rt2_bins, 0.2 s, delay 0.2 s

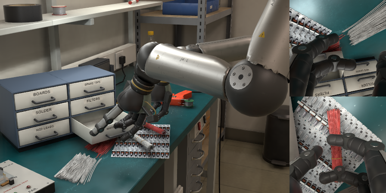R 548 -70 47, 28 -15 -95, -46 -89 0, 46, tips 0 -33 145, 23 -5 136, 0 31 147, -23 -20 112. L 543 165 97, 47 -5 -88, 49 84 21, 43, tips 0 77 145, 23 -7 149, 0 17 120, -23 -3 143. Camera 86 1015 500, 39 -87 -30, -91 -41 -1

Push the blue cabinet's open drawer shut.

0 115 104 146 132 126 144 162 128 128 128 128 128 128 128 128 128 128 128 128 140 107 116 128 128 128 166 128 129 127 128 129 127 128 128 128 128 128 128
